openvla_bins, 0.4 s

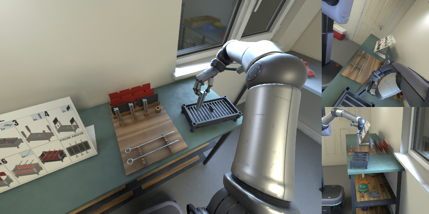R 185 -59 565, 1 84 54, -99 10 -13, 15, tips 13 24 104, 20 51 106, 6 52 105, -8 36 47. Base. Head -18 48. Camera 623, 0 -67 -74

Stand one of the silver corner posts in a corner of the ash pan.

128 129 126 129 128 128 0 128 128 128 128 128 128 128 128 128 128 128 128 135 123 132 128 128
